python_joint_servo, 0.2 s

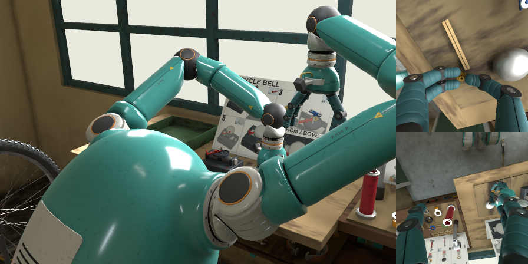R joints 159 76 -82 107 129 -106 -20, 404 -172 282, 0 0 -100, 0 100 0, 126, tips 0 -75 146, 12 74 147, -12 74 147. L joints 149 41 -109 102 -64 64 63, 461 -9 26, -1 0 -100, 96 -30 -1, 6, tips 0 13 129, 12 -10 130, -12 -11 131. Torso joints 306. Base. Camera -365 -621 603, 63 70 -35, 74 -68 -3
right.servo_j([2.768, 1.330, -1.439, 1.869, 2.258, -1.856, -0.347])
right.gripper.move(0.126)
right.move_thumb(0.000, -0.075, 0.146)
right.move_index(0.012, 0.074, 0.147)
right.move_middle(-0.012, 0.074, 0.147)
left.servo_j([2.598, 0.713, -1.910, 1.783, -1.108, 1.114, 1.092])
left.gripper.move(0.006)
left.move_thumb(0.000, 0.013, 0.129)
left.move_index(0.012, -0.010, 0.130)
left.move_middle(-0.012, -0.011, 0.131)
torso.move(0.306)
base.move(0.000, 0.000, 0.000)

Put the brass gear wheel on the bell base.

right.servo_j([2.769, 1.329, -1.439, 1.869, 2.259, -1.856, -0.345])
left.servo_j([2.598, 0.791, -1.881, 1.815, -1.117, 1.163, 0.902])
left.gripper.move(0.000)
left.move_thumb(0.000, 0.010, 0.128)
left.move_index(0.012, -0.009, 0.129)
left.move_middle(-0.012, -0.008, 0.130)
